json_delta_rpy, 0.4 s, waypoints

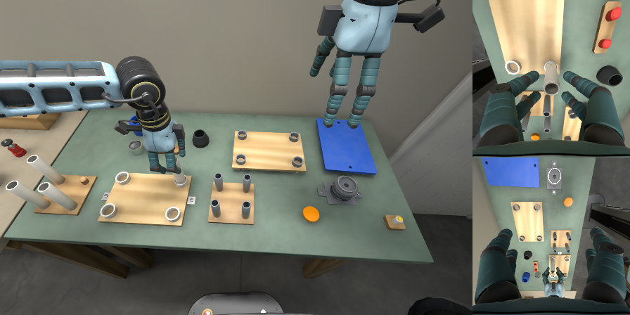R 424 -177 332, 0 0 -100, -100 9 0, 112, tips 19 -66 131, 19 66 131, -19 66 131, -19 -66 131. L 445 144 122, 1 0 -100, 100 -9 1, 35, tips 19 25 131, 19 -26 132, -19 -25 131, -19 25 131. Base. Camera 126 -3 556, 60 -2 -80, -4 -100 0

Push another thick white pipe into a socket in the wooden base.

{"right": {"position": {"x": 1.3, "y": 0.5, "z": -0.7}, "rotation": {"roll": 0.0, "pitch": 0.1, "yaw": 0.0}, "thumb": {"thumb_x": 0.0, "thumb_y": 0.1, "thumb_z": 0.0}, "index": {"index_x": 0.0, "index_y": -0.2, "index_z": 0.1}, "middle": {"middle_x": 0.0, "middle_y": -0.2, "middle_z": 0.1}, "ring": {"ring_x": 0.0, "ring_y": 0.2, "ring_z": 0.1}}, "left": {"position": {"x": -32.4, "y": 141.2, "z": 31.5}, "rotation": {"roll": 0.1, "pitch": 0.2, "yaw": 0.4}, "thumb": {"thumb_x": 0.0, "thumb_y": -0.7, "thumb_z": 0.0}, "index": {"index_x": 0.0, "index_y": 0.3, "index_z": 0.0}, "middle": {"middle_x": 0.0, "middle_y": 0.3, "middle_z": -0.1}, "ring": {"ring_x": 0.0, "ring_y": -0.7, "ring_z": -0.1}}, "base": {"forward": -0.1, "left": -0.1, "turn_left": 0.0}}
